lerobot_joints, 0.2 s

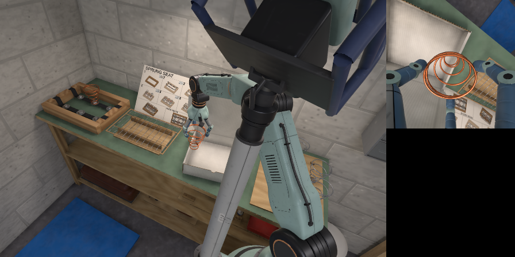R joints -51 38 74 -7 64 -39, 373 458 998, 0 -1 -100, -4 100 -1, 89, tips 0 -54 147, 44 25 146, -46 26 146. Torso joints 277. Base. Camera -363 200 1715, 69 26 -67, 41 -91 7
{"j1.pos": -50.6, "j2.pos": 38.1, "j3.pos": 73.7, "j4.pos": -6.8, "j5.pos": 63.9, "j6.pos": -38.9, "grip.pos": 63, "thumb_x.pos": 0.0, "thumb_y.pos": -54.2, "thumb_z.pos": 146.6, "index_x.pos": 43.9, "index_y.pos": 25.4, "index_z.pos": 146.3, "middle_x.pos": -45.9, "middle_y.pos": 26.2, "middle_z.pos": 146.3, "t1.pos": 277.3, "forward.pos": 0.0, "left.pos": 0.0, "turn_left.pos": 0.0}

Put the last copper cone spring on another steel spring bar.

{"j1.pos": -50.7, "j2.pos": 38.2, "j3.pos": 73.3, "j4.pos": -6.9, "j5.pos": 64.1, "j6.pos": -38.8, "grip.pos": 52, "thumb_x.pos": 0.0, "thumb_y.pos": -51.5, "thumb_z.pos": 146.6, "index_x.pos": 39.6, "index_y.pos": 23.8, "index_z.pos": 145.9, "middle_x.pos": -41.0, "middle_y.pos": 23.7, "middle_z.pos": 146.8, "t1.pos": 277.4, "forward.pos": 0.0, "left.pos": 7.4, "turn_left.pos": 0.0}
